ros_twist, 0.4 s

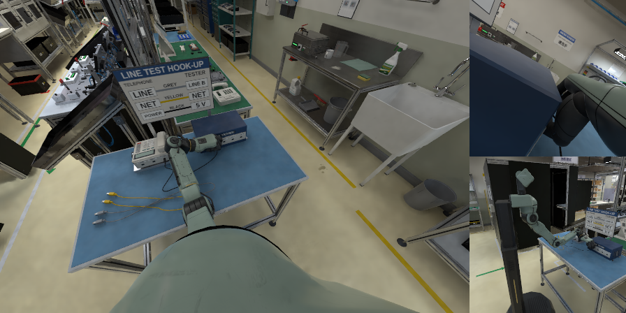R 737 -41 45, 20 -45 -87, 9 -88 47, 0, tips 23 43 128, 25 67 131, 8 54 76, -14 51 67. Base. Head -12 50. Camera 105 -15 716, 63 -13 -77, -20 -98 0

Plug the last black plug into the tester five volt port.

twist: {linear: {x: 0.000, y: 0.000, z: 0.000}, angular: {x: 0.00, y: 0.00, z: 0.00}}
gripper: {position: 0.008}
thumb: {thumb_x: -0.001, thumb_y: -0.020, thumb_z: 0.003}
index: {index_x: -0.005, index_y: 0.025, index_z: -0.001}
middle: {middle_x: 0.000, middle_y: -0.003, middle_z: 0.008}
ring: {ring_x: 0.000, ring_y: -0.003, ring_z: 0.008}
cmd_vel: {linear: {x: 0.000, y: 0.000}, angular: {z: 0.000}}
head: {pan: 0.00, tilt: 0.00}
